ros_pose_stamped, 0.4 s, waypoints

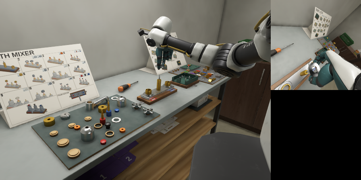R 391 -700 174, 0 0 -100, 5 -100 0, 45, tips 16 15 124, 24 75 125, 6 75 125, -10 42 56, -22 42 51. Base. Camera 165 221 434, 34 -85 -39, -93 -37 2
pose: {position: {x: 0.3906, y: -0.7002, z: 0.1741}, orientation: {x: -1.000, y: -0.023, z: -0.002, w: 0.002}}
gripper: {position: 0.0454}
thumb: {thumb_x: 0.0156, thumb_y: 0.0146, thumb_z: 0.1244}
index: {index_x: 0.0237, index_y: 0.0752, index_z: 0.1254}
middle: {middle_x: 0.0064, middle_y: 0.0747, middle_z: 0.1252}
ring: {ring_x: -0.0101, ring_y: 0.0419, ring_z: 0.0563}
little: {little_x: -0.0220, little_y: 0.0420, little_z: 0.0509}
base: {forward: 0.0000, left: 0.0000, turn_left: 0.000}

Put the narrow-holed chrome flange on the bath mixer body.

pose: {position: {x: 0.3912, y: -0.7002, z: 0.0990}, orientation: {x: -1.000, y: -0.024, z: -0.002, w: 0.000}}
gripper: {position: 0.0311}
thumb: {thumb_x: 0.0161, thumb_y: 0.0288, thumb_z: 0.1225}
index: {index_x: 0.0226, index_y: 0.0680, index_z: 0.1245}
middle: {middle_x: 0.0063, middle_y: 0.0666, middle_z: 0.1232}
ring: {ring_x: -0.0105, ring_y: 0.0414, ring_z: 0.0569}
little: {little_x: -0.0216, little_y: 0.0420, little_z: 0.0508}
base: {forward: 0.0000, left: 0.0001, turn_left: 0.000}
